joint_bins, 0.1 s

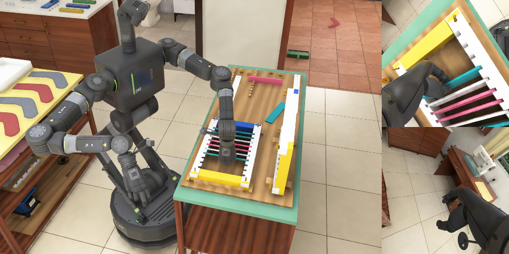R joints 62 77 -64 118 49 -73 66, 455 -390 140, 0 0 -100, 93 -37 0, 50, tips 15 14 124, 24 79 126, 6 80 126, -10 40 66, -21 39 59. L joints 82 6 -94 57 82 -85 -10, 514 60 50, -29 61 -74, -37 64 67, 2, tips 15 -37 125, 23 -53 126, 6 -55 125, -10 -43 56, -22 -42 51. Torso joints 297. Base. Camera 1181 -907 1171, -52 58 -63, 76 65 -3

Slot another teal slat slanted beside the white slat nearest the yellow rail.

128 128 128 128 128 128 128 133 128 128 128 128 128 128 128 128 128 128 128 128 128 128 128 128 128 128 129 128 128 127 0 128 128 128 128 128 128 128 128 128 128 128 128 128 128 128 128 128 128 128
